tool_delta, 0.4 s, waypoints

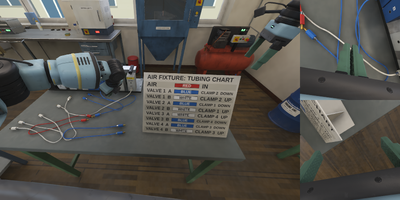R 408 181 419, -16 98 7, 39 0 92, 110. L -234 404 468, -42 86 28, 53 -2 85, 3. Base. Head 5 44. Camera 1371, 0 69 72, 100 0 0

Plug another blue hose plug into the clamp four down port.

R500500500 L509446514528500453503 B500500500 E501500
